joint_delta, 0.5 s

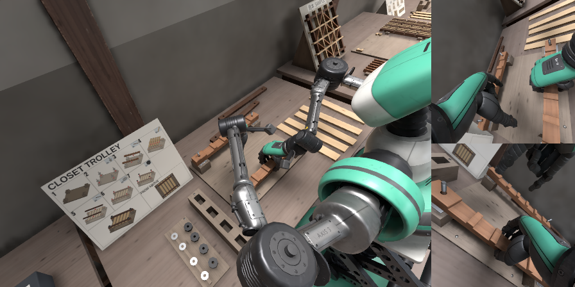R joints 114 1 -96 115 59 -94 110, 380 137 80, 1 0 -100, 100 9 1, 33, tips 15 21 124, 21 70 125, 4 68 125, -13 67 122, -27 66 110. L joints -2 112 28 122 122 -50 -15, 468 203 189, 0 0 -100, -61 79 0, 59, tips 15 5 125, 15 -93 126, 6 -44 74, -10 -40 66, -21 -38 60. Torso joints 139. Base. Camera 127 580 758, 54 -41 -73, -69 -72 -10

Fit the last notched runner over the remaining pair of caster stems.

R500500500500500500500517t500492500i500510500m500511500r500513499l500515500 L500500500500500500500481t500486500i500511500m500500501l500500500 B500500500
